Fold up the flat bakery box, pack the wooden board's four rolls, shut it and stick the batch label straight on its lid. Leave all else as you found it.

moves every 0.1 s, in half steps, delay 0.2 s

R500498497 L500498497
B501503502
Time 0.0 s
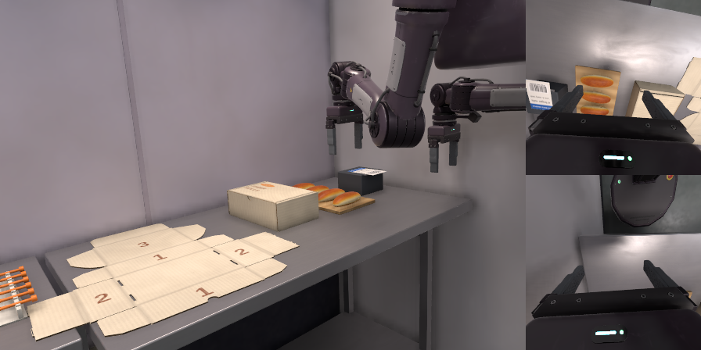C511 R630560544500600500424500435110e685509474 L555541537500600500425500434110e564515452

B504511508
B508523516
B512534524
B516543531
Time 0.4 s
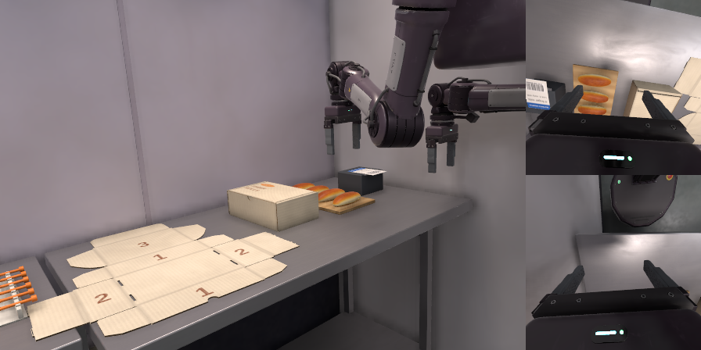C511 R624560543499600500426499433110e680509474 L550541534499600499426499433110e559515448

B518551536
B519556539
B520559542
B521560543
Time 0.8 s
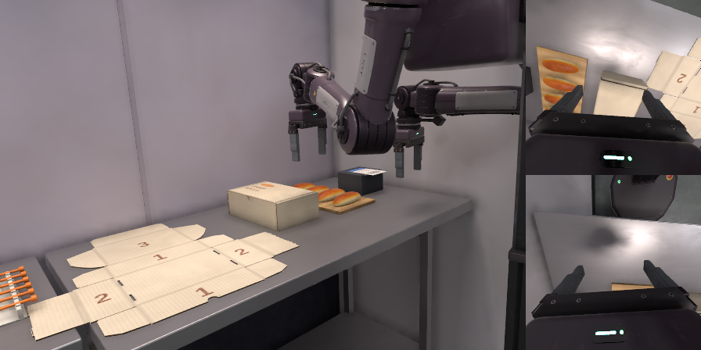C511 R587560531500600500435500424110e656509472 L514541513500600500435500424110e538516432

B520559542
B519556539
B517551536
B515544531
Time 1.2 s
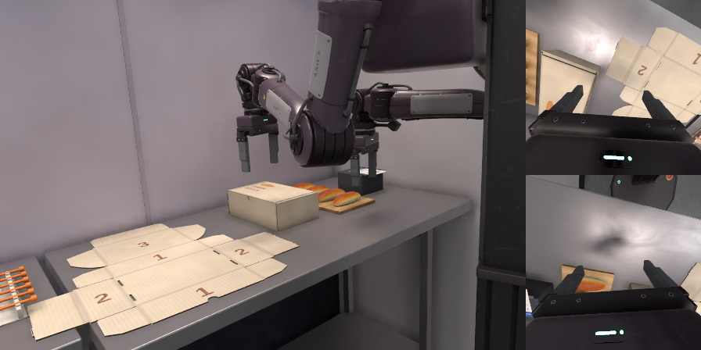C511 R556560517500600500444500417110e628509464 L486541490500600500444500417110e516515411

B512535525
B509524517
B505513510
hold
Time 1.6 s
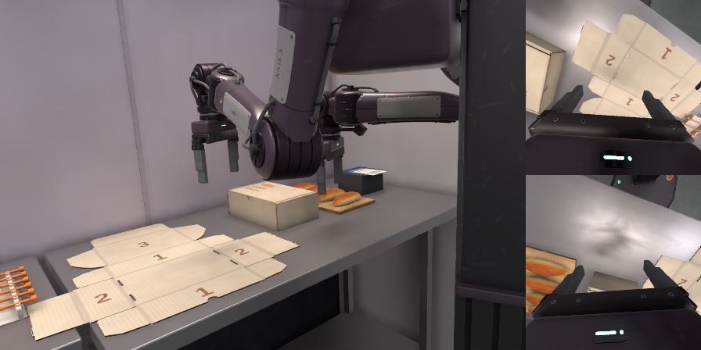C511 R535560504500600500450500413110e611509457 L467541472501600500451500413110e504516396

hold
hold
hold
hold
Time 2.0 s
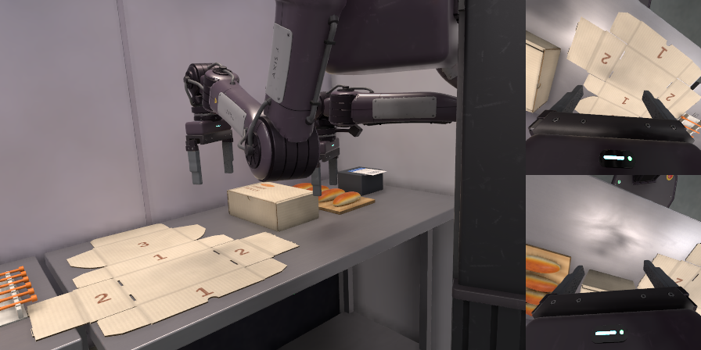C511 R535560504500600500451500413110e610509457 L467541472500600500451500413110e503515395

hold
hold
hold
hold
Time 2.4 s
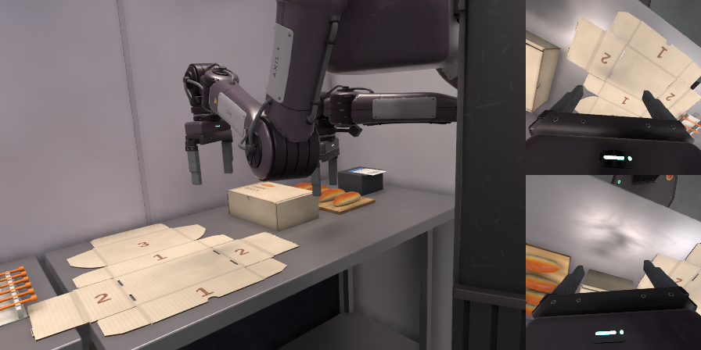C511 R534560504500600500451500413110e610509457 L466541472500600500451500413110e503515395

hold
L497500503502504504500
L493500515502514510500
L485498529505526518500
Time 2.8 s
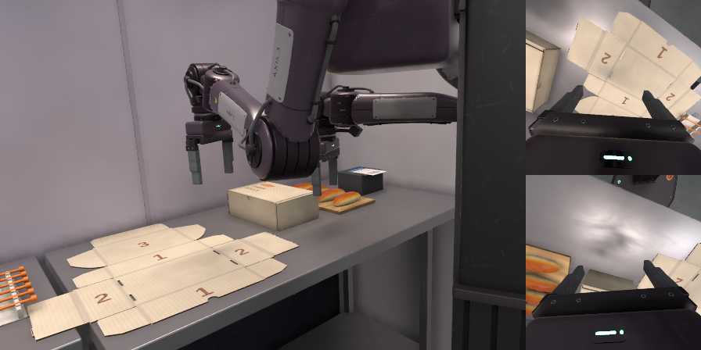C511 R534560504500600500451500413110e610509457 L466541472499600500450500413110e503515395

L479492545507536525500
L476490558508548533500
L474486573508560539500
L476486582506570545500
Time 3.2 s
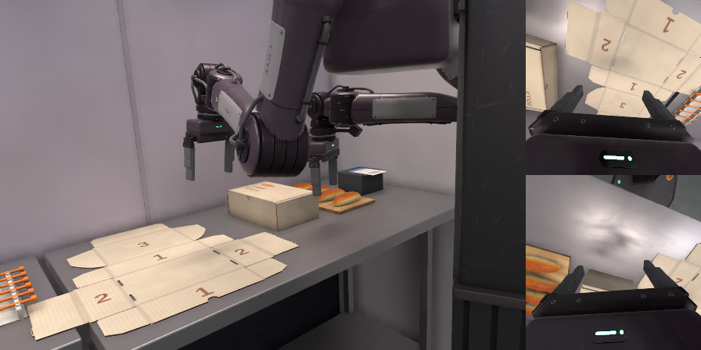C511 R534560504500600500451500413110e610509457 L462540482481598507429492430110e498514396

L481486592504580551500
L490492594501588554500
L496500592497594556500e441466504
L504512583490600557500e444464504
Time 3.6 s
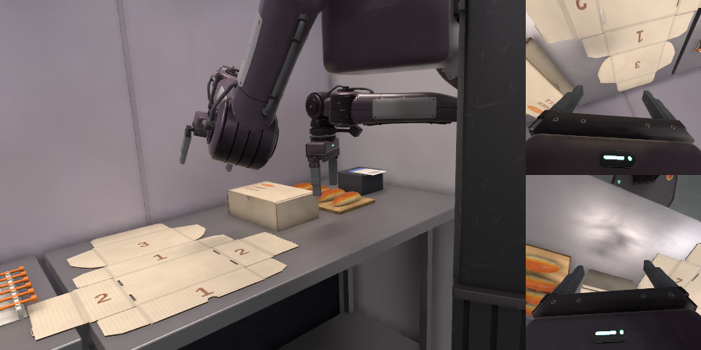C511 R534560504500600500451500413110e610509457 L458538505455584532411457488110e485508398

L507526568483604559500
L506544548476604558500
L499562523470604553500
L485578493462600549500e440440496
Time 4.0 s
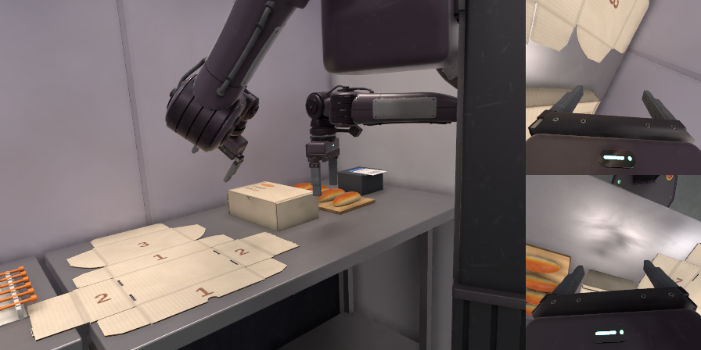C511 R534560504500600500451500413110e610509457 L459544518455571554446430547110e472498399

L466586463459594544500e440434496
L444588433456588538500e446434492
L427582407454580532500e453434491
L410566387452570525500e458434490
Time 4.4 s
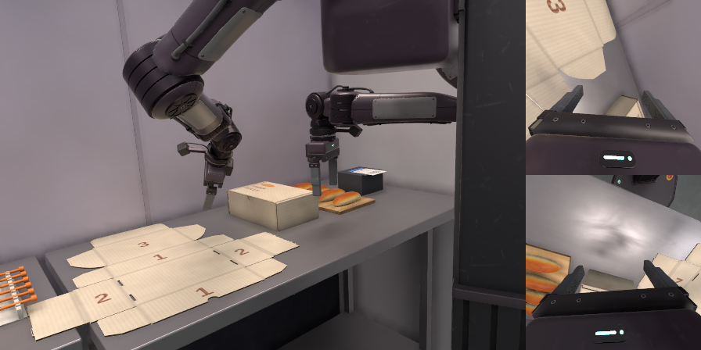C511 R534560504500600500451500413110e610509457 L452562512471576559518444581110e459485398

L398548374452562519500e464436490
L397530368455552512500e469440489
L400514368459542507500e476442487
L405498372465532504500e480448493
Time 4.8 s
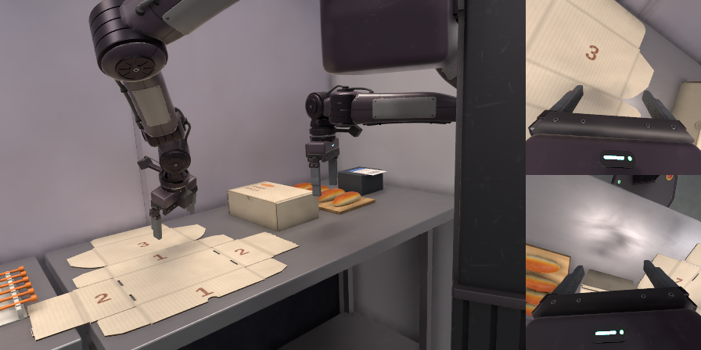C511 R534560504500600500451500413110e610509457 L427574482484591537566482573110e451471395

L417486382470524501500e484454491
L432480398474520499500e490464494
L446480416480514499500e493472496
L460480436486508498500
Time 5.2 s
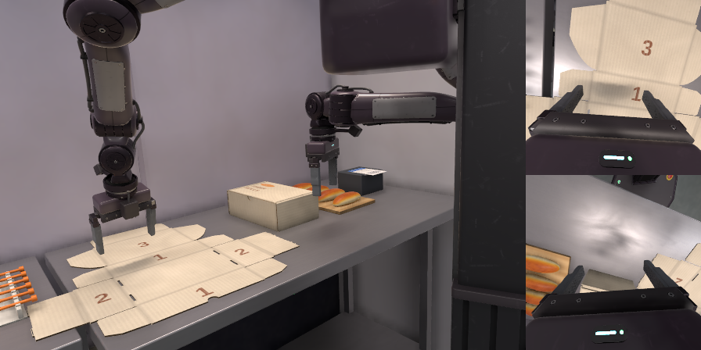C511 R534560504500600500451500413110e610509457 L409572459488597520579497561110e447460392

L475484459490506499500
L489490480
hold
hold
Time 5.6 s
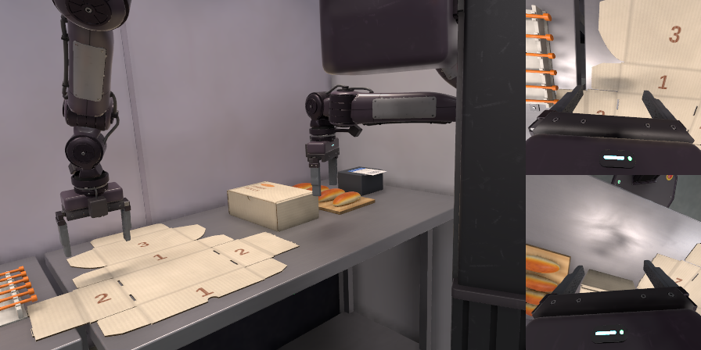C511 R534560504500600500451500413110e610509457 L404569451490598514581500558110e446456390

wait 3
L504498498
hold
hold
R470478516506500511460
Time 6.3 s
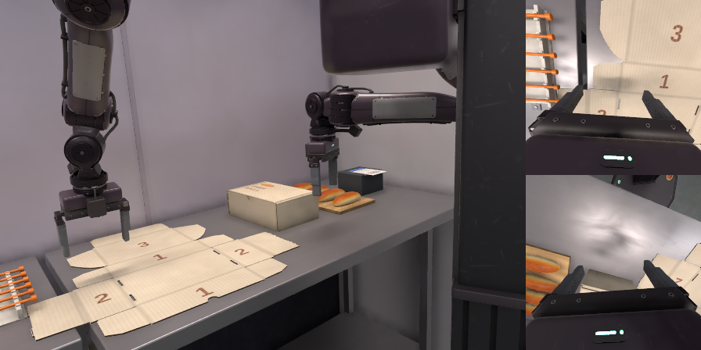C511 R534560504500600500451500413110e610509457 L404569451490598514581500559110e446456390

R439456534512500523460
R426448539515500529460
R427450538516500527460
R429448539515500526467
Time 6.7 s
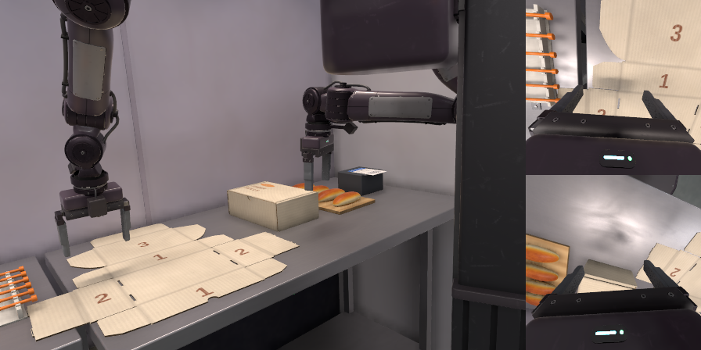C511 R524553510486599507451499413093e604512457 L404569451489598514581500559110e446456390

R434450536513500525500
R460468521510500516500
hold
hold
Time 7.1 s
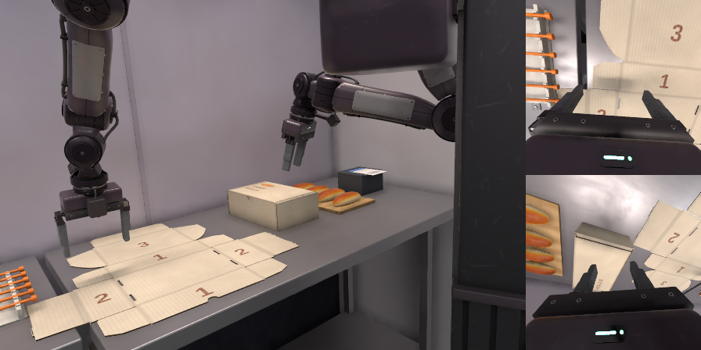C511 R510544517471594516451500413060e596515457 L404569451490598514581500559110e446456390

hold
hold
hold
hold
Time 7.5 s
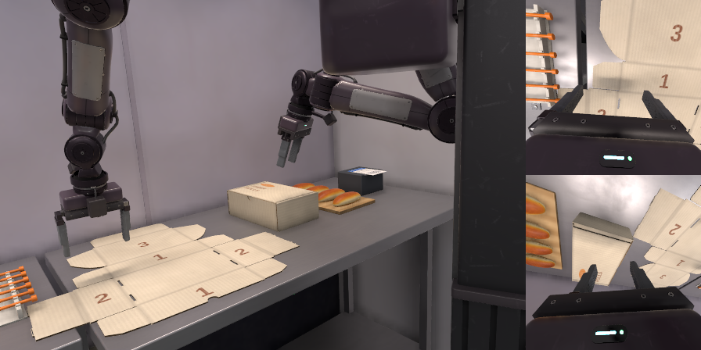C511 R510543517470594517451500413060e596515457 L404569451489598514581500559110e446456390

hold
hold
R504498498
hold
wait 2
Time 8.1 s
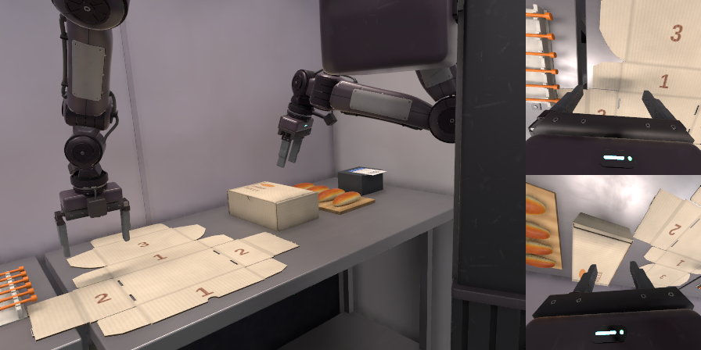C511 R510543517470594517451500413060e596515457 L404569451489598514581500559110e446456390

R500500500
R494496500502498501500
R480492501505496504500
R465486501509492508500
R446478501512488511500
R432472499515486513500
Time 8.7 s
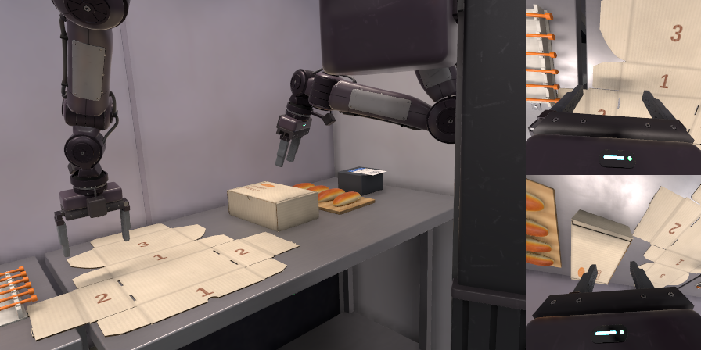C511 R507542517468593518453501412060e595516459 L404569451489598514581500559110e446456390

R418464497520482517500
R406454492521478521500
R395444483524476524500
R388436474527474526500
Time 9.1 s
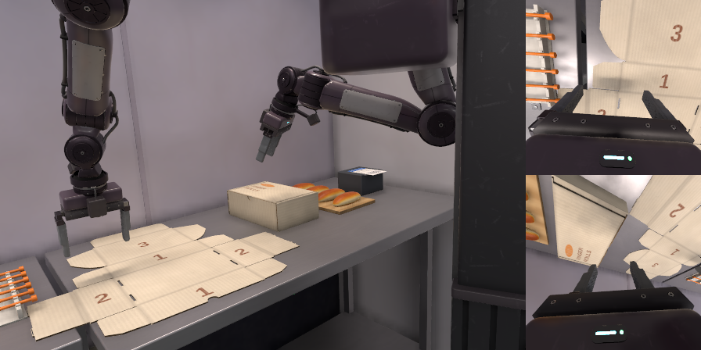C511 R490536517456586525464509407060e590518467 L404569451489598514581500559110e446456390

R383428464530470529500
R379422450533466532500e451502556
R382418434535462533500e450496563
R388418421535460533500e448490563
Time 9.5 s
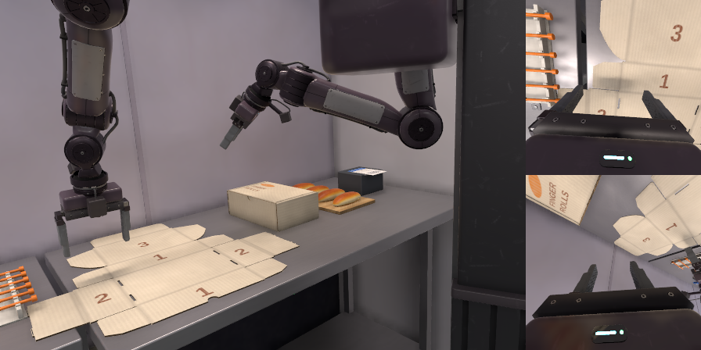C511 R461519510431566531483527405060e581519481 L404569451489598514581500559110e446456390

R397422408535456533500e446484565
R411430396535454533500e447478570
R426446387536452532500e448470574 L504498498
R441466388534448527500e450462576
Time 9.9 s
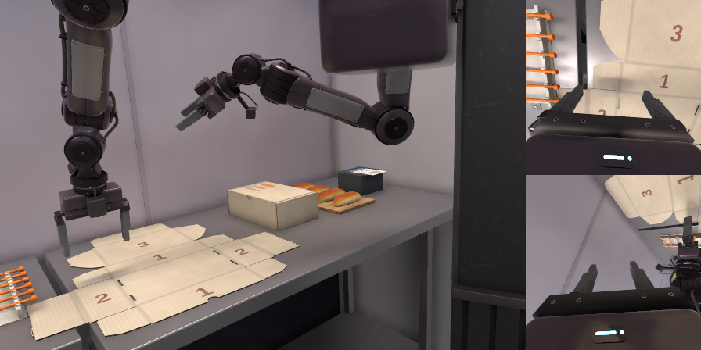C511 R440505494412543522501547412060e569515497 L404569451489598514581500559110e446456390

R459488392534446522500e454452577
R476512402534448516500e459444578
R490534420533448510500e461434578
R504554440530446505500e467428575
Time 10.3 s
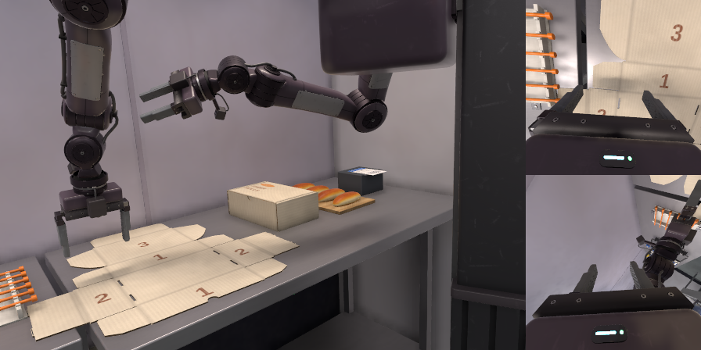C511 R427500468403523491523573436060e560505514 L404569451489598514581500559110e446456390

R518564455527442500500e471424567
R534564461521438491500e471426557
R550556461513434485500e469430545
R567552457508434475500e461432532
